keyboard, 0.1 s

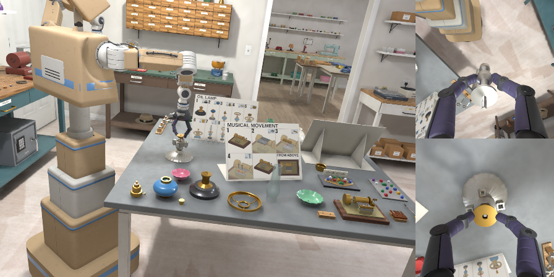R -82 627 1638, 0 100 1, -88 0 47, 37, tips 0 -26 146, 0 27 146. L -628 334 1945, 0 100 0, -78 0 62, 21, tips 0 18 145, 0 -19 146. Base. Camera 766, 4 36 93, 99 -10 0

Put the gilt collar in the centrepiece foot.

R> f4 w1 x15 L> x15
